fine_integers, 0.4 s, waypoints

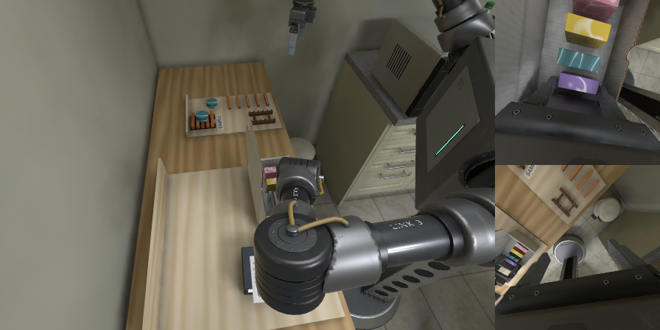R 578 -268 1261, 0 0 -100, 0 -100 0, 110. L 435 192 971, 16 -25 -96, -85 -53 0, 77. Base. Camera 398 598 1680, 24 -57 -79, -92 -39 1
57820,-26770,126070,31416,-2,-21,11000,43491,19207,97098,25987,-14498,3892,7668,0,0,0

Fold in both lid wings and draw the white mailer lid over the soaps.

57728,-26831,126110,31419,-6,-14,11000,45063,15528,104098,25971,-15290,3104,7668,2,-1,1
